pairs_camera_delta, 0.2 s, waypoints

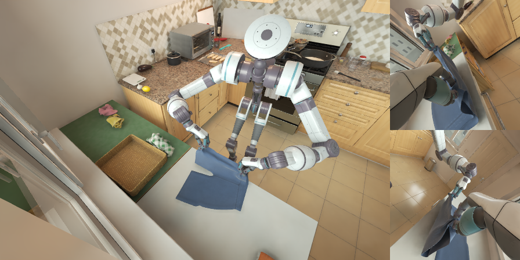R 41 107 1140, 6 84 54, 86 23 -45, 0, tips 23 65 149, 29 83 154, 6 53 150. L 310 269 1107, -16 76 63, 87 40 -27, 0, tips 24 -65 149, 30 -85 154, 7 -54 151. Base. Camera 1859, -4 -70 -71

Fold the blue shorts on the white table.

R: position x=-2 y=+4 z=-1 rotation rx=+0.3 ry=+0.1 rz=-0.2 thumb thumb_x=+1 thumb_y=+14 thumb_z=-7 index index_x=+0 index_y=-15 index_z=-5 middle middle_x=+0 middle_y=-2 middle_z=-1 | L: position x=-1 y=+4 z=+0 rotation rx=+0.3 ry=+0.2 rz=-0.1 thumb thumb_x=+0 thumb_y=-13 thumb_z=-7 index index_x=-1 index_y=+13 index_z=-3 middle middle_x=+0 middle_y=+3 middle_z=-1 | base forward=+52 left=+0 turn_left=+0.0
